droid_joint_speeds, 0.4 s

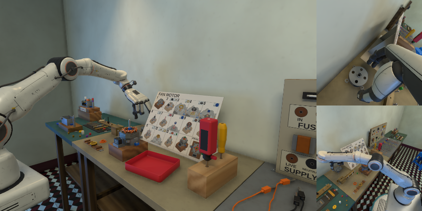R joints -11 52 49 -69 99 81, 814 -3 92, 13 -1 -99, -3 -100 1, 96, tips 22 8 177, 34 125 178, 9 125 178, -14 57 94, -30 55 85. Torso joints 399. Base. Camera -81 -742 366, 81 56 -17, 57 -82 -1

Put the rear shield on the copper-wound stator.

[0.06, 0.15, -0.09, 0.03, -0.13, 0.00, 0.29, 0.000, 0.000, 0.000, 0.000, 0.000, 0.000, 0.000, 0.000, 0.000, 0.000, 0.000, 0.000, 0.000, 0.000, 0.000, 0.000, 0.000, 0.000, 0.000]
